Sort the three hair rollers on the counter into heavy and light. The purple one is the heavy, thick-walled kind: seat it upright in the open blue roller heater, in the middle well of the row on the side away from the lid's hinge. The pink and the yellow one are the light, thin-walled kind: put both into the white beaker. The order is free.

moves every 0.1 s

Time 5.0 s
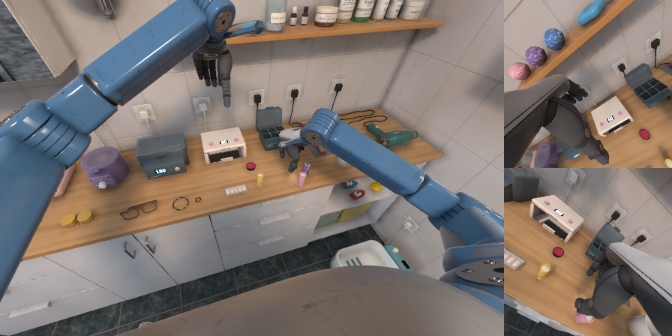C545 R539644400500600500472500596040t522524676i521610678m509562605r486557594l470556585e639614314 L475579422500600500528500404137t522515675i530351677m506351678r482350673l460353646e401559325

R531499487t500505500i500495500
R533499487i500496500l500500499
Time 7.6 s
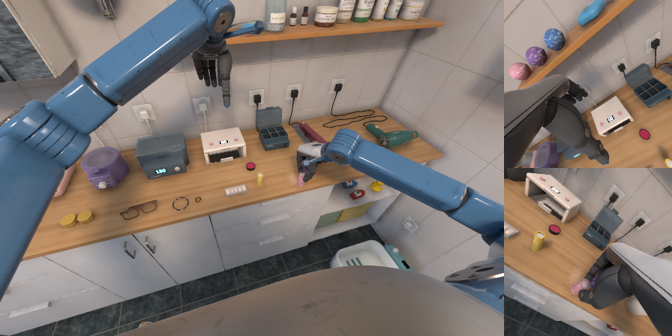C545 R556656394500600500472500596010t521544677i521589679m509562606r486557594l469556585e654606298 L475579422500600500528500404137t522515675i530351677m506351678r482350673l460353646e401559326

Rt501505498i501494498m500500497r500500497l501500497
Rt501510497i501491497m500499495r500500496l501500496
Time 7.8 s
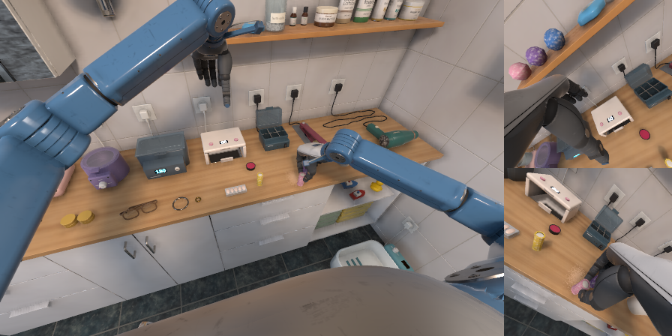C545 R556656394500600500472500596009t521545677i522588678m509562604r486557592l470556583e654606298 L475579422500600500528500404137t522515675i530351677m506351678r482350673l460353646e401559325

Rt501511497i501490497m500500495r500500496
Rt501512497i502489497m500500495r500500496l501501496
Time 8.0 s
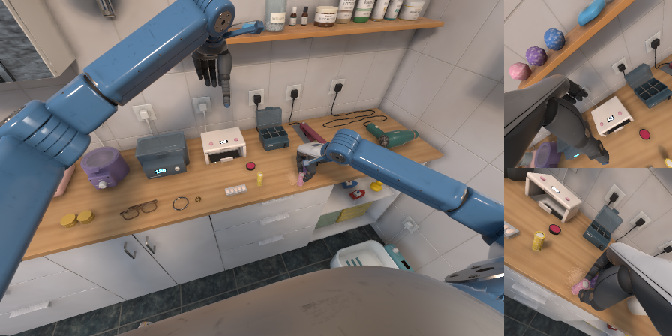C545 R556656394500600500472500596008t521545676i522588678m509562600r486557590l470556581e654606298 L475579422500600500528500404137t522515675i530351677m506351678r482350673l460353646e401559325

Rt501512497m500500496r500500496
Ri502489497m500500496r500501496l501501497
